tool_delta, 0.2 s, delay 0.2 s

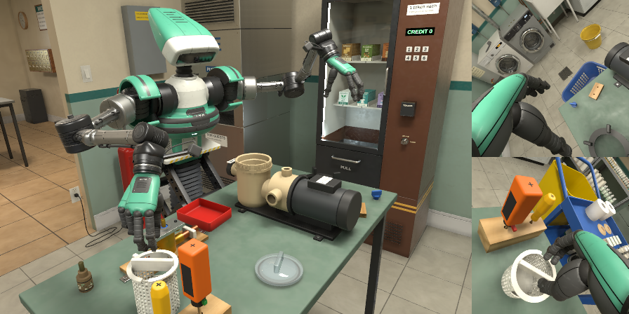R -191 394 612, -1 100 0, -8 0 -100, 31, tips 15 24 124, 24 70 126, 6 70 125, -10 40 66, -21 39 59. L 360 204 1179, 0 100 0, -68 0 74, 96, tips 15 12 123, 21 -106 124, 4 -106 125, -13 -107 122, -28 -104 102. Base. Camera 573, -1 33 94, 100 4 0

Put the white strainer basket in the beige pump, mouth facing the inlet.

R500500510500500500500t500500500i500500500m500500500r500500500l501500501 L500500500
